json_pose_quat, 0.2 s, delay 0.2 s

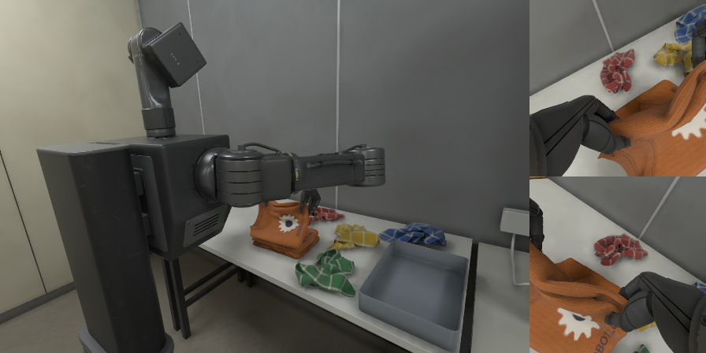R 557 -82 156, -32 24 -92, 94 0 -33, 4, tips 13 26 106, 20 43 106, 3 43 106, -11 39 102, -23 39 92. L 556 85 155, -33 -24 -91, -94 1 33, 5, tips 13 -26 106, 21 -44 106, 3 -43 106, -11 -41 103, -24 -40 92. Base. Camera -275 -517 547, 78 57 -25, 58 -81 -6
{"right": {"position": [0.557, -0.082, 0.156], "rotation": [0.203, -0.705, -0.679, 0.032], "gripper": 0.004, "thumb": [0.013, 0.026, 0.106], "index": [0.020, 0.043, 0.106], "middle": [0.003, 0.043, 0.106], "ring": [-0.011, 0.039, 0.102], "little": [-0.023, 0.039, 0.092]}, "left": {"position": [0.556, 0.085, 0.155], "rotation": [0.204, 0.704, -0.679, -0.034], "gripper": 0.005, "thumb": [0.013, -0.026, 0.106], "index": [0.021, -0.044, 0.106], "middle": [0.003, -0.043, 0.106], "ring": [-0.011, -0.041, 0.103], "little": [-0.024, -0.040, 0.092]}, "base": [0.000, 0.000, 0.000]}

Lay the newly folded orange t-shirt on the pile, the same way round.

{"right": {"position": [0.596, -0.083, 0.115], "rotation": [0.230, -0.705, -0.669, 0.060], "gripper": 0.000, "thumb": [0.015, 0.055, 0.094], "index": [0.016, 0.029, 0.099], "middle": [0.004, 0.035, 0.102], "ring": [-0.010, 0.038, 0.101]}, "left": {"position": [0.595, 0.084, 0.114], "rotation": [0.231, 0.703, -0.670, -0.061], "gripper": 0.000, "thumb": [0.016, -0.056, 0.094], "index": [0.016, -0.029, 0.099], "middle": [0.004, -0.036, 0.102], "ring": [-0.010, -0.037, 0.101]}}
